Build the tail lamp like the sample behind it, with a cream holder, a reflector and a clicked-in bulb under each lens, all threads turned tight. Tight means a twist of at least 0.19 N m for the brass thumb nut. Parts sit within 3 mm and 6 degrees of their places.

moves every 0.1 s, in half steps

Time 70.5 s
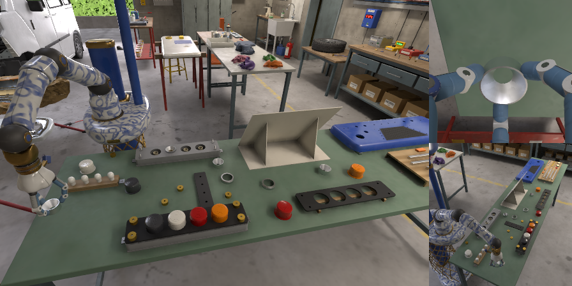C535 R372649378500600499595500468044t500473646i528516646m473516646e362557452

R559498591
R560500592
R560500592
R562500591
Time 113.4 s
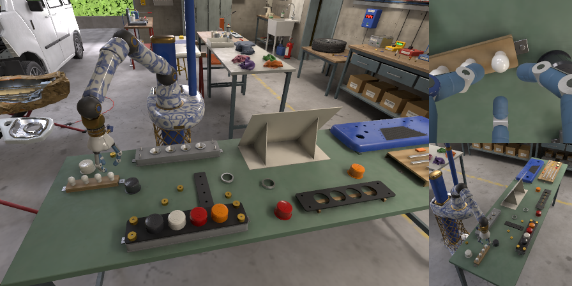C535 R397652428501600500584500445038t500472646i524514646m477514646e412549498

R501546499
R501544499
R499536499499500501500
R500530500
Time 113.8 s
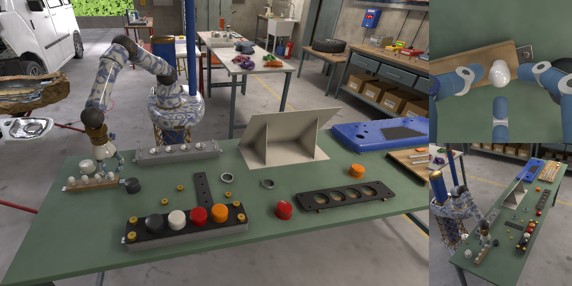C535 R397661428500600500584500445038t500472646i524514646m477514646e412554495

R500526500
R500516500
hold
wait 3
Rt500505500i496498500m504498500
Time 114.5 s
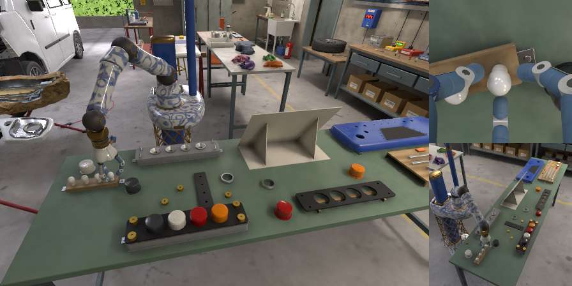C535 R397664428500600500584500445038t500472646i524514646m477514646e411555494

hold
Rt500505500i496498500m504497500
Rt500505500i496497500m504497500
Rt500505500i496497500m504497500
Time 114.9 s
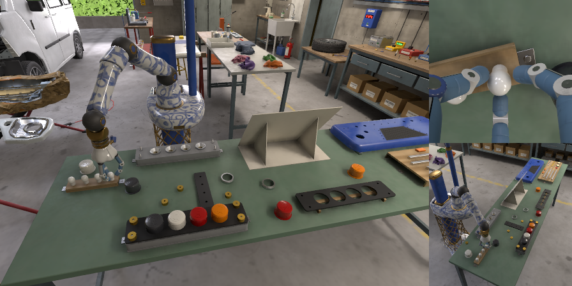C535 R397664428500600500584500445027t500479647i520512646m481511647e411555494

Rt500505500i496497500m504498500
Rt500505500i496498500m504498500
Rt500503499i495498498m505497498
Rt500511494i485492492m515491492
